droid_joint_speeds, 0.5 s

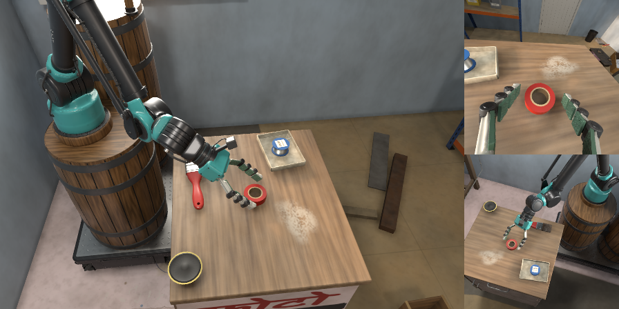R joints -46 29 150 28 45 143, 633 518 29, 26 74 -62, 95 -33 0, 87. Camera 1200 403 754, -70 7 -71, 10 99 0

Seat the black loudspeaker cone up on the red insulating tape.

[0.24, -0.28, -0.15, 0.06, 0.00, -0.09, 0.05]
